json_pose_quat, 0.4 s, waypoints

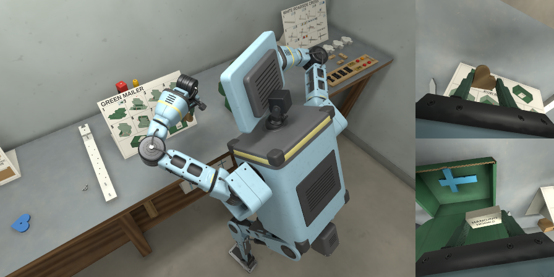R 478 -210 174, 41 0 -91, 0 100 0, 68. L 513 135 170, 12 0 -99, 0 100 0, 49. Base. Camera -175 622 1053, 46 -42 -78, -67 -74 0
{"right": {"position": [0.478, -0.210, 0.174], "rotation": [0.211, 0.001, 0.978, 0.002], "gripper": 0.068}, "left": {"position": [0.513, 0.135, 0.170], "rotation": [0.060, 0.000, 0.998, 0.001], "gripper": 0.049}, "base": [0.000, 0.000, 0.000]}

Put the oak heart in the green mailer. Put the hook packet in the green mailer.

{"right": {"position": [0.478, -0.211, 0.174], "rotation": [0.212, 0.002, 0.977, 0.002], "gripper": 0.058}, "left": {"gripper": 0.040}, "base": [-0.015, -0.068, -0.037]}
